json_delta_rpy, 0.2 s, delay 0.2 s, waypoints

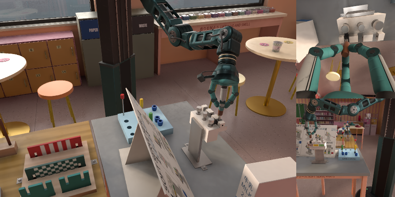R 609 -325 282, 6 -4 -100, -23 97 -5, 15, tips 0 -16 151, 14 8 152, -14 8 152. Base. Camera 750 -1090 750, -44 74 -52, 86 51 0

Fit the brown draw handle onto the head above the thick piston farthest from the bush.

{"arm": {"position": {"x": 0.3, "y": 0.4, "z": 0.1}, "rotation": {"roll": -0.3, "pitch": -0.3, "yaw": 0.0}, "grip": 0.16, "thumb": {"thumb_x": 0.0, "thumb_y": -4.0, "thumb_z": 0.6}, "index": {"index_x": 4.1, "index_y": 2.2, "index_z": 0.1}, "middle": {"middle_x": -3.3, "middle_y": 1.8, "middle_z": 0.0}}, "base": {"forward": 1.0, "left": 0.0, "turn_left": 0.0}}
